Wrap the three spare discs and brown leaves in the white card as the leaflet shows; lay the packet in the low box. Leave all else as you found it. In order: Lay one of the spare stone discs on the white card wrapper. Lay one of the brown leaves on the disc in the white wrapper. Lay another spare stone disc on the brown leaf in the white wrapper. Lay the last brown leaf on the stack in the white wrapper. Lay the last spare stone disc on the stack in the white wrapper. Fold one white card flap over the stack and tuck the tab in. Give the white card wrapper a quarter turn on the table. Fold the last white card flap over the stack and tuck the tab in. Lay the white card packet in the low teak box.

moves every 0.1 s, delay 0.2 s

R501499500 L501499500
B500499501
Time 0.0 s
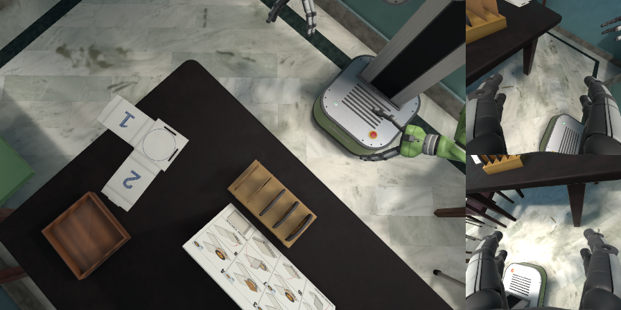C579 R553750405481571433419528552126t518426647i518574647m482574647r482426647e635726423 L610749308427559534526478594126t518574647i518426647m482426647r482574647e704742340

B501495502
B503489504
B504484507
B505479510
B506473512
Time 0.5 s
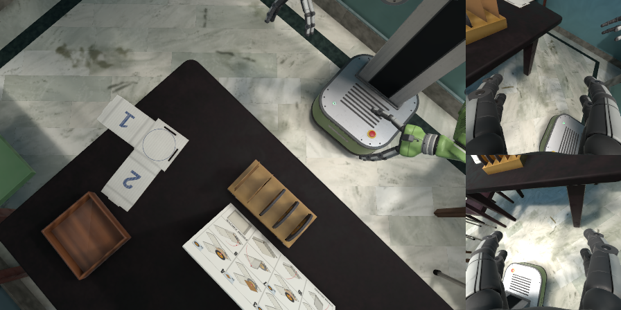C579 R550749405482571432419528551126t518426647i518574647m482574647r482426647e631726424 L609749309426559533525478594126t518574647i518426647m482426647r482574647e701742342

B508468513
B509464515
B510460518
R500500501 L500500501 B511456520
B512452521
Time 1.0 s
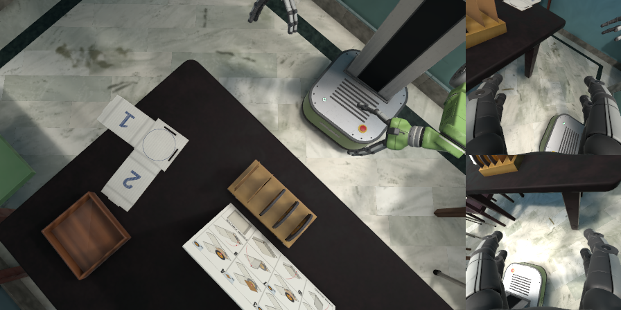C579 R534749407486571431416528546126t518426647i518574647m482574647r482426647e614726430 L598749314425559529520478596126t518574647i518426647m482426647r482574647e688742352

B512449522
B513445524
B515442526
B516439527
B516438527
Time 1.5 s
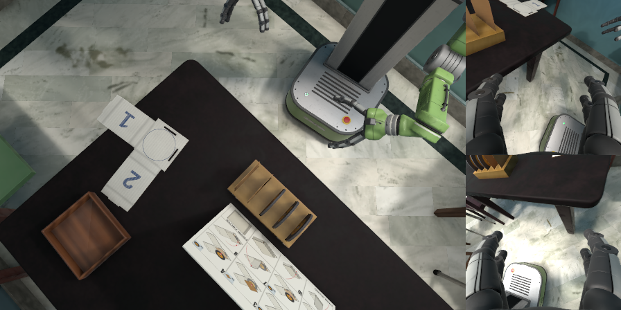C579 R508749407492571430412528539126t518426647i518574647m482574647r482426647e586726438 L580749320422559522512478597126t518574647i518426647m482426647r482574647e667742366

B516436528
B517434529
B517433530
B517433530
B517433529
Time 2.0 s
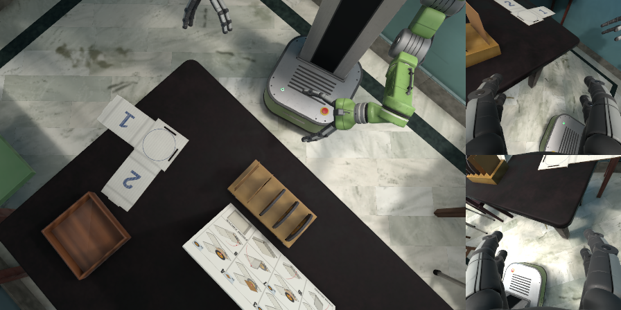C579 R476750405499571430409528529126t518426647i518574647m482574647r482426647e551726443 L557749326420559514501478598126t518574647i518426647m482426647r482574647e639742381

B517433529
B517434529
B517435529
B516437528
B515439527
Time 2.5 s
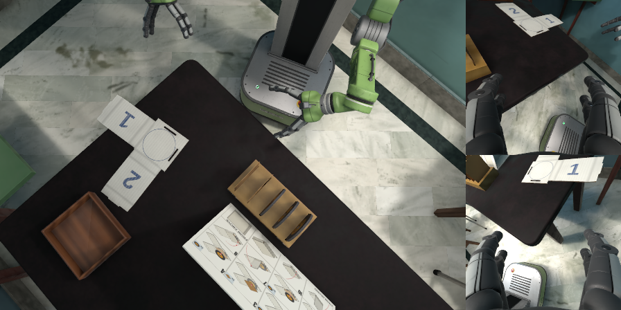C579 R444750399507571430406528519126t518426647i518574647m482574647r482426647e514726445 L533749329419559505490478597126t518574647i518426647m482426647r482574647e608742393

B515441526
B515443525
B513446523
B512450522
B511454520
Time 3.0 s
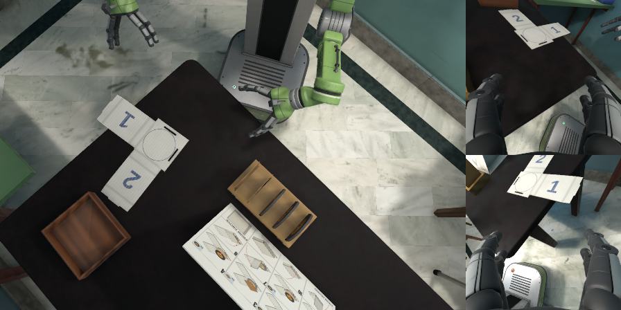C579 R417750390514571431405528510126t518426647i518574647m482574647r482426647e482726443 L512749330419559497481478596126t518574647i518426647m482426647r482574647e581742400

B511458519
B509462517
B508467515
B507471512
B506476510
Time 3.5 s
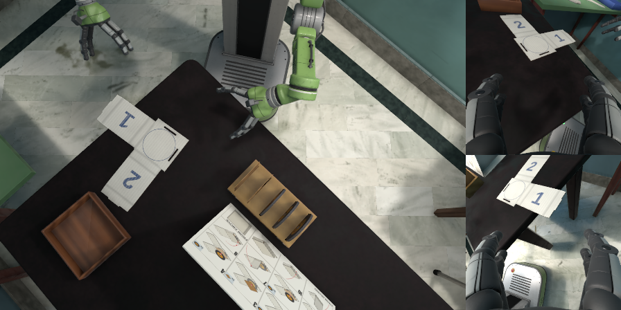C579 R398750383519571433404528503126t518426647i518574647m482574647r482426647e460726440 L498749329420559492474478594126t518574647i518426647m482426647r482574647e562742404

B504481508
B503487506
B502492504
hold
hold
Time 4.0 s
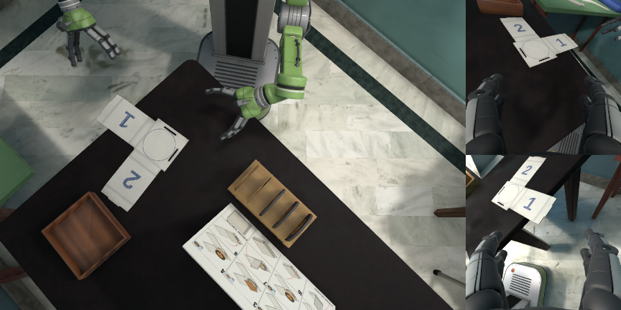C579 R391750380521571433404528501126t518426647i518574647m482574647r482426647e451726438 L491749328420559490472478594126t518574647i518426647m482426647r482574647e553742405

hold
hold
hold
hold
Rt500498499i500503499m500503499r500497499
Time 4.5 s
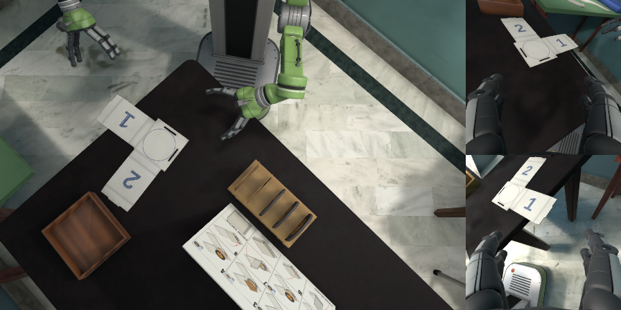C579 R391750379520571433404528501126t518426647i518574647m482574647r482426647e450726438 L492749328420559489472478593126t518574647i518426647m482426647r482574647e553742405

Rt500490495i500510495m500510495r500490495
Rt500481488i500520489m500520489r500480489
Rt500477483i500524484m500524484r500476484
Rt500482485i500519486m500519486r500481486
Rt500491491
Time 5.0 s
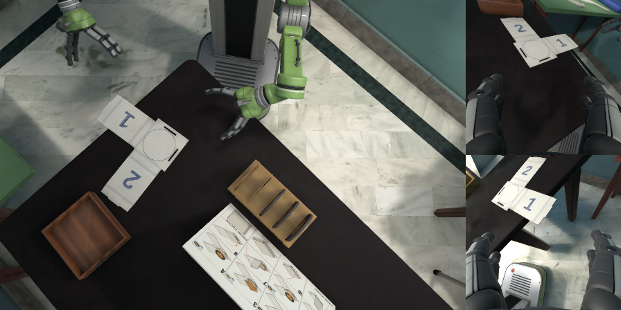C579 R391750379521571433404528500126t518408635i518592637m482592637r482408637e450726438 L492749328420559489472478593126t518574647i518426647m482426647r482574647e553742405

Rt500497497
hold
Rt500501500i500499500m500499500r500501500 Lt500499500i500501500m500501500r500499500
R501498499500499501500t500506505i500493504m500493504r500507504 L501495498t500494500i500506500m500506500r500494500
R503497496499496502500t500512510i500488508m500488508r500512508 L501489494499500499500t500488500i500512500m500512500r500488500
R504496491498492504500t500512510i500487508m500487508r500513508 L503479488498500498500t500489500i500511500m500511500r500489500
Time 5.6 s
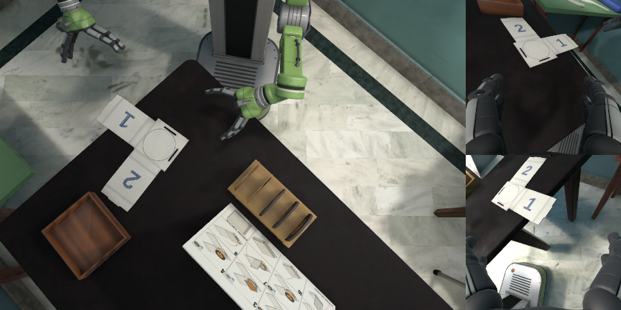C579 R391750379521572433404528500126t518401628i518597632m482597632r482403632e450726438 L492749328420559489472478594126t518572647i518428647m482428647r482572647e553741405

R506495485497489507500t500512509i500488508m500488508r500512508 L505470481497499497500t500491500i500511500m500511500r500489500
R508493481497486508500t500512508i500489507m500489507r500511507 L510465474497497496500t500494500i500511500m500511500r500489500
R509492480496484509500t500511507i500489507m500489507r500511507 L517466471497496496500t500495500i500511500m500511500r500489500
R510492480496484509500t500509506i500489506m500489506r500511506 L525470471497494496500t500495500i500511500m500511500r500489500
R511492480496484509500t500508503i500489503m500489503r500511503 L532476471498492497500t500493500i500511500m500511500r500489500
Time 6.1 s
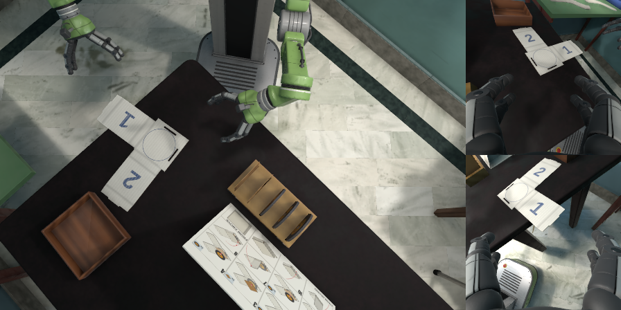C579 R394747370526571435404515477126t518420643i518580643m482580643r482420643e447726436 L496734316424563484468484593094t518557647i518447647m482447647r482553647e552734392

R512491480495484508500t500508502i500489502m500489502r500511502 L537480471498491497500t500492500i500511500m500511500r500489500
R512491480495484508500t500507500i500494500m500494500r500506500 L540482472498490497500t500492500i500511500m500511500r500488500
R513491480495484508500t500505500i500496500m500496500r500504500 L541484474497490496500t500491500i500512500m500512500r500488500
R514491480494484508500i500497500m500497500r500503500e496498494 L543487476497490496500t500491500i500512500m500512500r500488500e512492484
R515490480494485508500t500505502i500484502m500484502r500516502 L545490477498490496500t500492500i500512500m500512500r500488500
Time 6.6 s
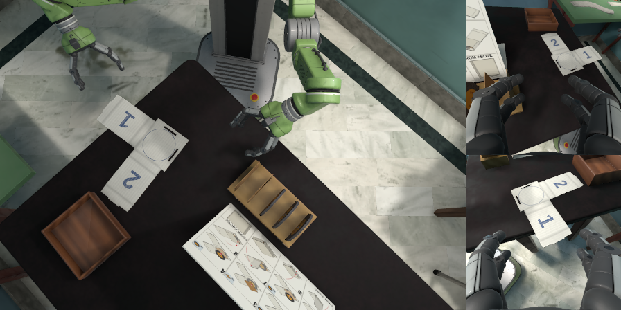C579 R400743359534571439414497449117t518433647i518566647m482566647r482434647e442725432 L515723299431566470452490587065t518545647i518463647m482463647r482536647e557726381

R516490480494485508500t500500499i500499500m500499500r500501500 L546493479498490497500t500489500i500513500m500513500r500487500
R517490481494484508500t500504501i500495501m500495501r500505501 L547495482498490496500t500488500i500511500m500511500r500493500
R517490481494484508500t500500499i500507499m500507499r500493499 L548497484499490496500t500488500i500506500m500506500r500494500
R518490481494484508500 L546501486499490496500t500487500i500503500m500503500r500496500
R519490482494484507500r500495499 L540506487498491497500t500495498i500508497m500508497r500491497
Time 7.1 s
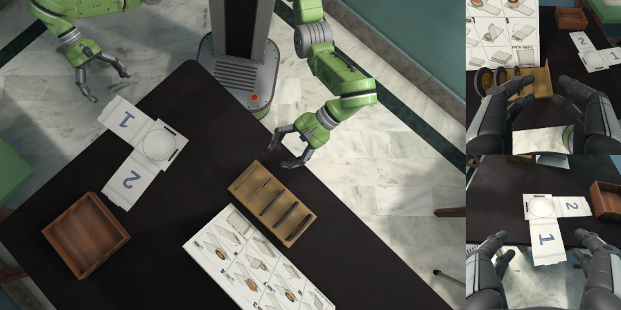C579 R409738347541571443435479427107t518437647i518560648m482560648r482440648e440724426 L540720287442569457437496577032t518528647i518480647m482480647r482522647e564722375

R520489482493484507500 L526515487499493497500t500487495i500521491m500521491r500478491
R520489483493484507500e495504485 L509526486499496498500t500498499i500502499m500502499r500498499e501503499
R521489483493484507500 L495532485499498499500t500492498i500506498m500506498r500494498
R521489483493484507500 L487532485t500503502i500488504m500489504r500511504
R521489485493485506500 L486525488t500502502i500491503
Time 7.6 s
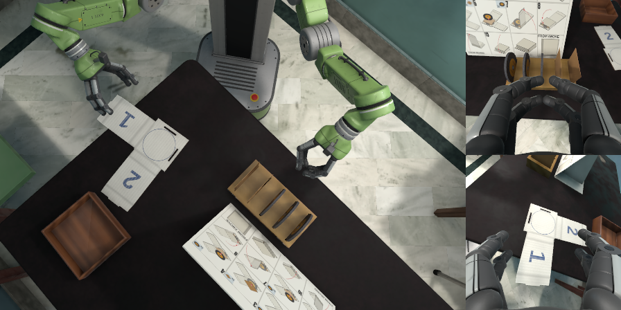C579 R420732337547571448463462415112t518436647i518564647m482564647r482436647e438724419 L551731278450571450429499571010t518516644i518490643m482490643r482510643e567724375

R522489487493486505500 L490516492
R518491490494488505500 L494507496
R512494494496492503500 L498502499
R507497497498496501500
R503498499499498501500
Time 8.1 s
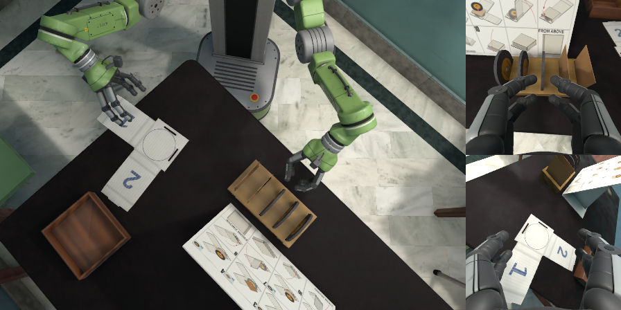C579 R430728330552571452488451414112t518436647i518564647m482564647r482436647e438722413 L546739274450571450429500571020t518518646i518482646m482482646r482518646e564727374

hold
R500499501
R500499501
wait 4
R500499502 L500499502
hold
hold
hold
L497503498
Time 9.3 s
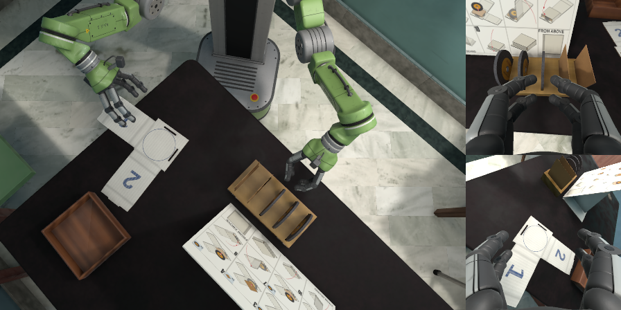C579 R430727329552571453490450414112t518436647i518564647m482564647r482436647e438721413 L546739274450570450429500570020t518518646i518482646m482482646r482518646e565727374

L494508494
L489514488500501500500
L486519485
L486520485500501499500
L488517488
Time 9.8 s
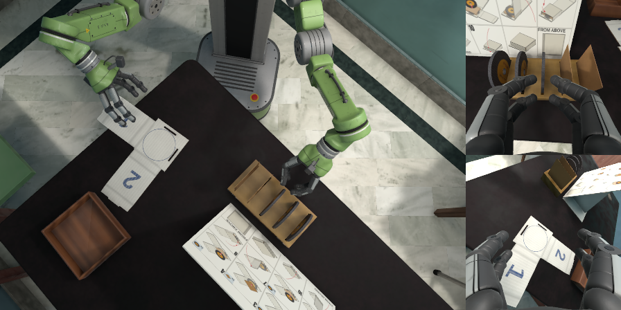C579 R430727329552571453490450414112t518436647i518564647m482564647r482436647e438721413 L542745269449571451430500571020t518518646i518482646m482482646r482518646e563727372

L492511493
L496505497
L498502500
hold
L500499501
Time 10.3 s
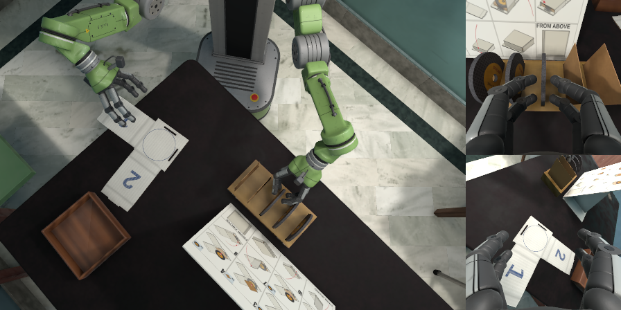C579 R430727329552571453490450414112t518436647i518564647m482564647r482436647e438721413 L538750265450571451430500571020t518518646i518482646m482482646r482518646e561728370

Lt500498500i500502500m500502500r500498500
Lt500495500i500504500m500504500r500496500
Li500504500
Lt500495500i500504500m500504500r500496500
Lt500496500i500504500m500504500r500496500
Lt500496500i500504500m500504500r500496500
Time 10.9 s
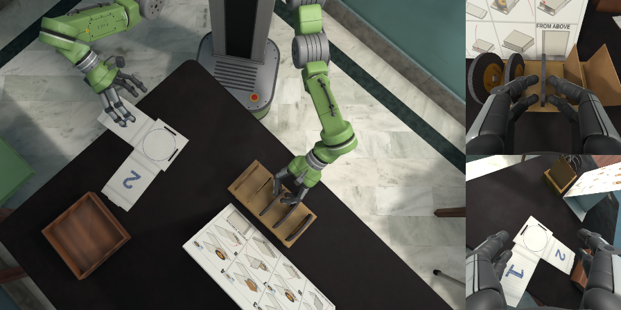C579 R430727329552571453490450414112t518436647i518564647m482564647r482436647e438721413 L538750265450571451430500571011t518513646i518486646m482486646r482514646e561728370

Lt500496500i500504500m500504500r500496500
Lt500495500i500504500m500504500r500496500
Lt500501500i500499500m500504500r500496500
Lt500498499i500504499m500503499r500497499
Lt500493497i500510496m500509496r500492496
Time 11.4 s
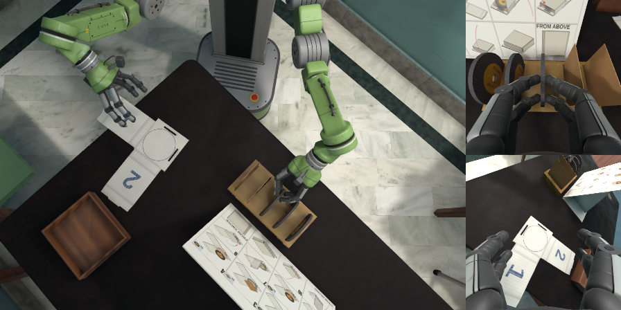C579 R430727329552571453490450414112t518436647i518564647m482564647r482436647e438721413 L538750265450571451430500571004t518509647i518488647m482490647r482510647e561728370

Lt500489495i500516493m500515493r500486493
Lt500488494i500517492m500516492r500484492
Lr500485493
hold
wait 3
L500498501
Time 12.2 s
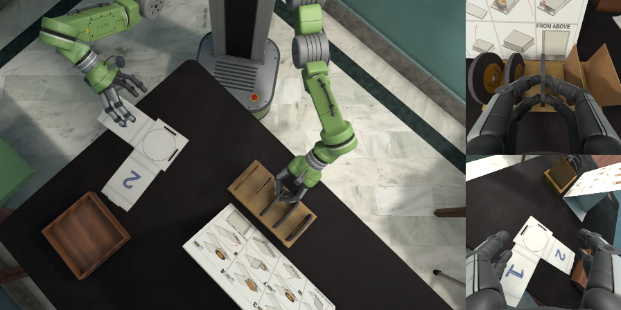C579 R430727329552571453490450414112t518436647i518564647m482564647r482436647e438721413 L538750265450571451430500571001t518508646i518490646m482491646r482509646e561728370

L500493501
L500485501500500501500
L500473501
L501463501502500502500
L500453501504500504500
R501499501 L500449501506499507500
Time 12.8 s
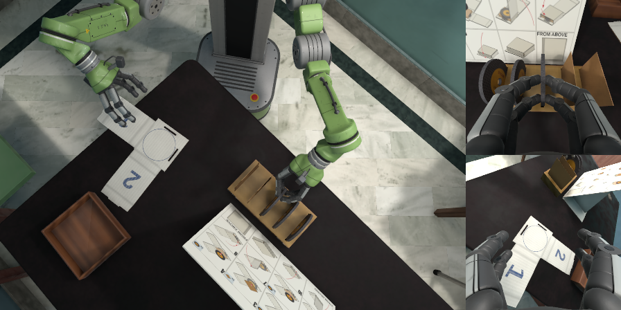C579 R430727329552571453490450414112t518436647i518564647m482564647r482436647e438721413 L538740265449571451430498571001t518508646i518490646m482491646r482509646e562723367

R503499499 L495453503507499508500
R506500496 L489462507508499509500
R510500492 L476479513509499510500
R514500489 L465495518509499510500
R517501487e502501495 L457506522508499510500e486513510
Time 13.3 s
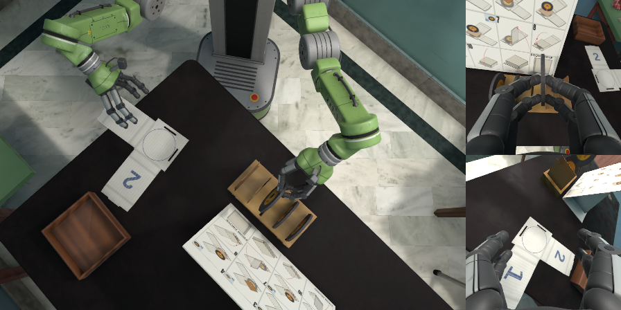C579 R433727327552571453490450414112t518436647i518564647m482564647r482436647e438722411 L532720268440569460430478568001t518508646i518490646m482491646r482509646e562711362

R517500485 L454510524508499510500e484518513
R518500485 L453513525508500510500
R518500485 L453513525508500510500
R518500485 L453513525509499510500
R518501486 L454513526509499509500
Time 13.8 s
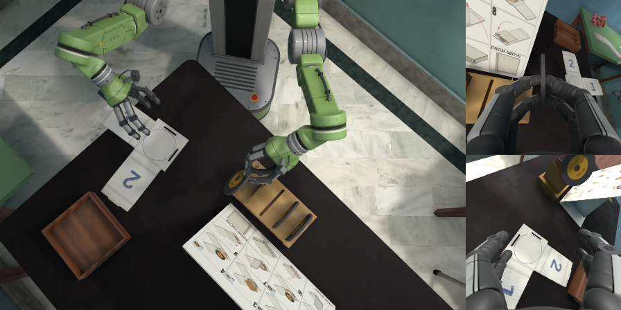C579 R442728318553571453490450414112t518436647i518564647m482564647r482436647e441722407 L508725281429563470435456562001t518508646i518490646m482491646r482509646e554719370

R518500486 L453513526508500510500
R517500486 L454513525508500510500
R517500486 L456513523508499509500
R516501487 L460511521507499509500
R512500491 L470508516505500507500
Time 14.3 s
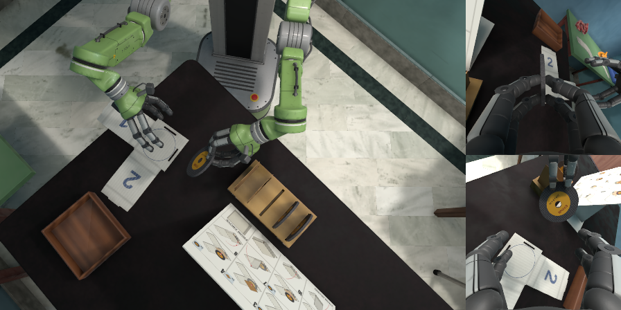C579 R451729310552571453490450414112t518436647i518564647m482564647r482436647e443722402 L482733295420555478442436551001t518508646i518490646m482491646r482509646e547726379

R508500495 L482505511503500504500
R504499498 L492502506502500502500
L497500504
R501499501 L499499502500500501500
hold
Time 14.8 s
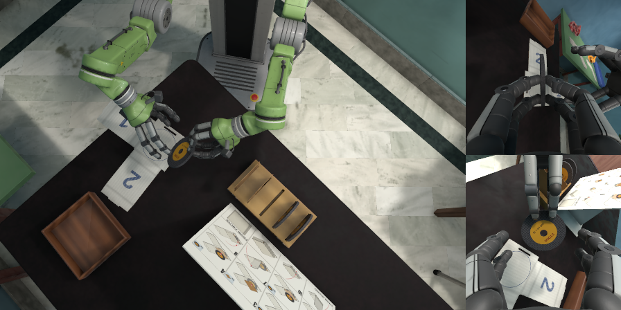C579 R455729306552571453490450414112t518436647i518564647m482564647r482436647e444722400 L473735300416551481447430547001t518508646i518490646m482491646r482509646e545728383

hold
hold
hold
R503504498e501497500 Le500494501
R506509495500499499500e501498499
R509515492501498498500e501502494
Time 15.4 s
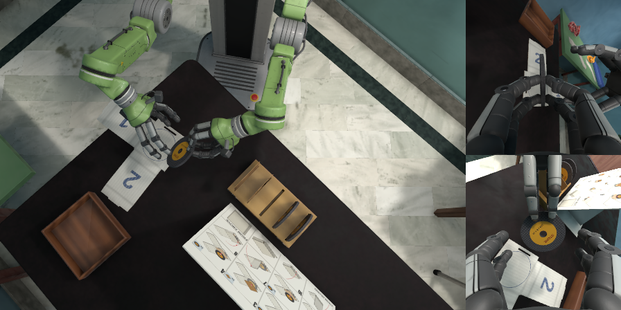C579 R455730306553571453490450414112t518436647i518564647m482564647r482436647e445722400 L473736300416551481447429547001t518508646i518490646m482491646r482509646e545727383

R511520489502498498500
R512519488 L500498501
R511516490500499499500
R508510495
R504505498
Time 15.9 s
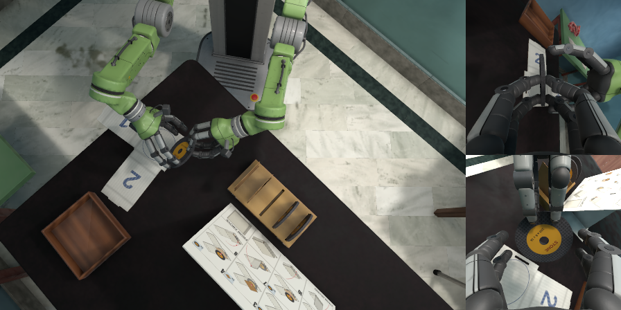C579 R461739300556570456491452413112t518436647i518564647m482564647r482436647e446724396 L473736300416551481447429547001t518508646i518490646m482491646r482509646e545727383

R502501500
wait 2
Rt500504500i500498500m500498500r500502500
Rt500510500i500493500m500493500r500508500
Rt500512500i500489500m500489500r500511500
Rt500504500i500499500m500499500r500501500
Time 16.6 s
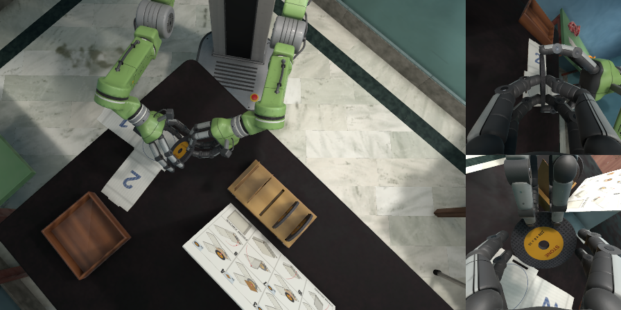C579 R462741299556570456491452413109t518438647i518563647m482563647r482437647e446724396 L473735300416551481447429547001t518508646i518490646m482491646r482509646e545727383

Rt500501501i500494501m500493501r500505501
Rt500506501i500486502m500486502r500512502
Rt500510502i500482502m500481502r500517502
Ri500484502m500483502
Rt500510501
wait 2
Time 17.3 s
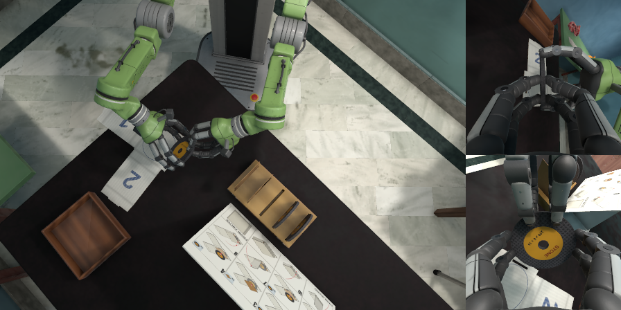C579 R462741299556570456491452413099t519443647i518558648m482558647r482442647e446724396 L473735300416551481447429547001t518508646i518490646m482491646r482509646e545727383

hold
Lt500495498i500508497m500507497r500492497
Lt500501500i500501500m500501500r500499500
Li500499500m500499500r500501500
Lt500501500i500499500m500499500r500502500
Lt500502499i500498499m500498499r500502499
Lt500503500i500498500m500498500r500503500
L500500501t500507500i500493500m500493500r500506500
Lt500506500r500506500
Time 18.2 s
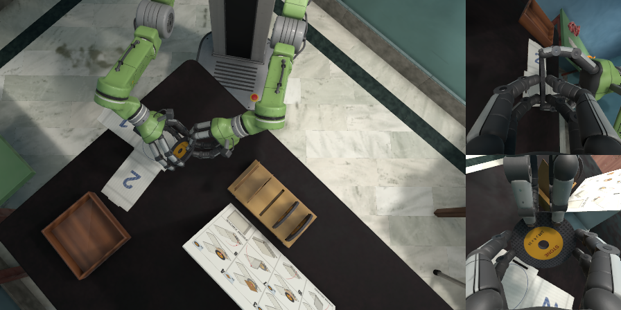C579 R462741299556570456491452413099t519443647i518558648m482558647r482442647e446724396 L473735300416550481447429547007t518511646i518487646m482488646r482511646e545727383

Lt500505500i500496500
Li500499500
hold
hold
L503497502t500499500i500503499m500502500r500499500
L508494503t500495498i500508497m500507498r500493498
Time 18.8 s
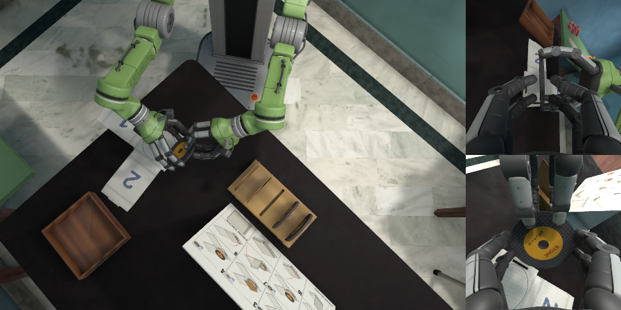C579 R462741299556570456491452413099t519443647i518558648m482558647r482442647e446724396 L473735300416550481447429547020t518518646i518482647m482482646r482518646e545727383

L517490505t500499500i500502500m500502500r500499500
L526487507499500499500t500495499i500506498m500506498r500494498
R500500502501500502500 L532485506497500497500t500502501i500497501m500497501r500503501
R497502503503500504500 L534489504495501495500i500497501
R493504504505500507500 L536494502492502491500r500504502
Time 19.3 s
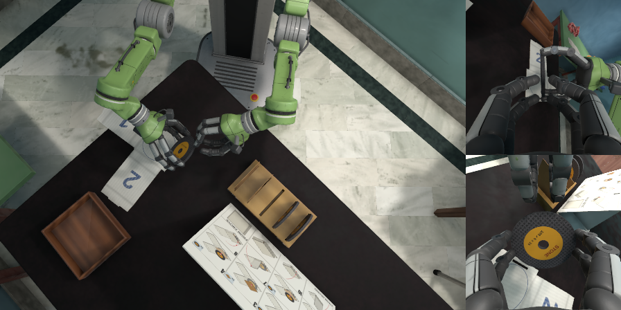C579 R461741299556571456492452412099t519443647i518558648m482558647r482442647e446724396 L483730302417552479446431548010t518514646i518487645m482487645r482513645e549726385

R490507505508500510500 L537499500490502488500
R487509507510500513500 L537501499489501487500
R485511508511500515500 L537501498488501487500
R485512508511500516500 L537502498488502487500
R485511508511500516500 L536501499488502487500
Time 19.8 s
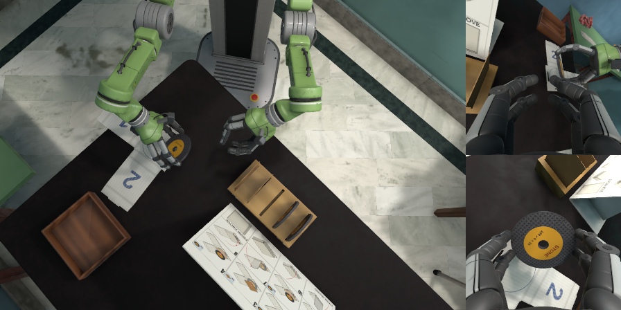C579 R455747302540586469500466406099t519443647i518558648m482558647r482442647e447719392 L503730301428562470435454561017t518517646i518484646m482483646r482517647e553726388

R485511508511501516500 L536502499488502487500
R485511508511500516500 L537502498488501487500
R485512507511500515500 L535503498489501487500
R486512507511500514500 L532504497489501488500
R489510506509500512500 L523507495491501490500
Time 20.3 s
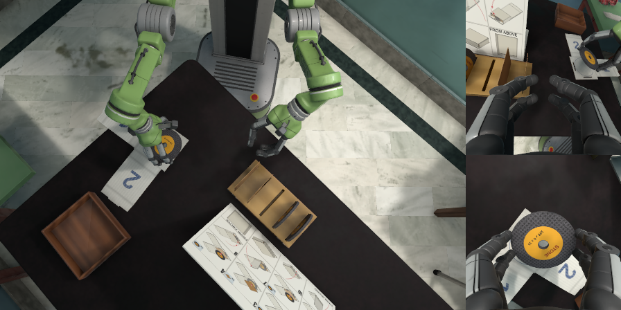C579 R446754306514598489506488401099t519443647i518558648m482558647r482442647e450714386 L523732298442569457430485570017t518517646i518484646m482483646r482517647e557728391

R492505505506500509500 L510512492494501493500
R495502504503500505500 L501512491497500496500
R498500502501500502500 L496510493498500498500
L496506497
L497503499
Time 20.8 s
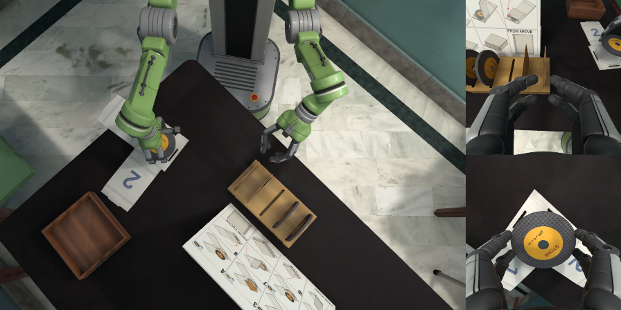C579 R442757308500600500507500400099t519443647i518558648m482558647r482442647e451713383 L529737293449570451430500572017t518517646i518484646m482483646r482517647e557731392

hold
hold
R500499501 L499499501
hold
hold
hold
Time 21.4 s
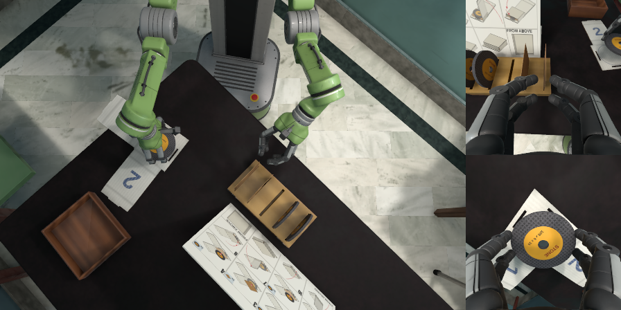C579 R442757308500600500507500400099t519443647i518558648m482558647r482442647e452713383 L528738293449570450430500572017t518517646i518484646m482483646r482517647e557731392

R499505503
R497512504
R495521506
R494525506
R495523505
R497517504500500501500
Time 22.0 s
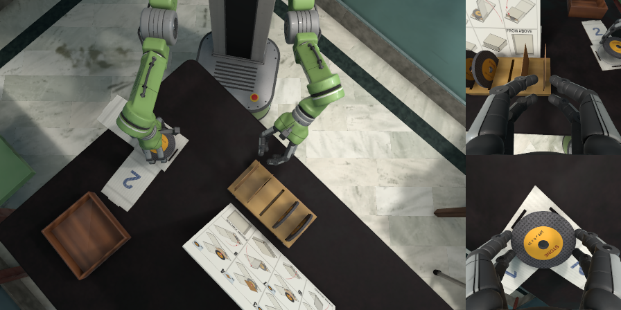C579 R441764310500600500507500400099t519443647i518558648m482558647r482442647e451718385 L528738293449570450430500572017t518517646i518484646m482483646r482517647e557731392

R499511503
R500505502500500500500
R500504502
hold
hold
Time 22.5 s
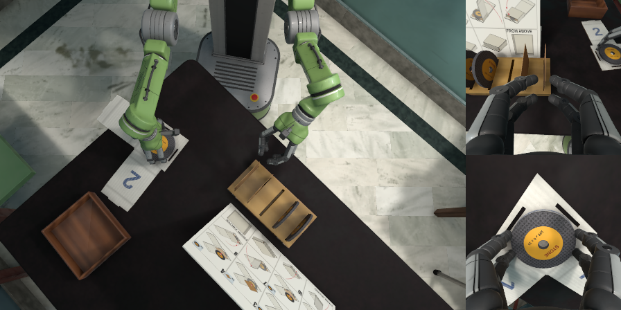C579 R439771311500600500507500400099t519443647i518558648m482558647r482442647e451720386 L528738293449570450430500572017t518517646i518484646m482483646r482517647e557731392

hold
hold
Rt499505501i501493501m501492501r501508501 L497504498i500499500
Rt500501500i500500501m500500501r500500501 L493509494
Rt500499500i500501500m500501500r500499500 L488515490501500500500
R500503502t500498500i500501500m500501500r500498500 L485520488
